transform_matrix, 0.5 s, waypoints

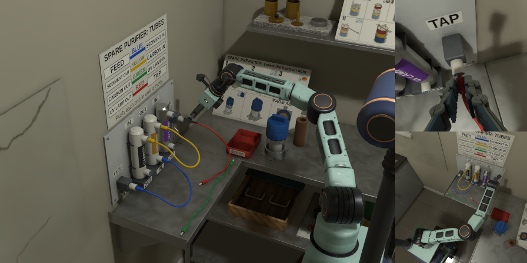R 688 -320 196, 58 1 -82, 2 -100 0, 14. Base. Camera -30 1148 1189, 36 -76 -54, -90 -43 0
matrix: 0.817 0.017 0.576 0.688 0.013 -1.000 0.012 -0.320 0.576 -0.002 -0.817 0.196; gripper: 0.014
base: 0.000 0.000 0.000

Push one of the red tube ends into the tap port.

matrix: 0.812 0.016 0.583 0.701 0.013 -1.000 0.009 -0.320 0.583 0.000 -0.812 0.196; gripper: 0.000
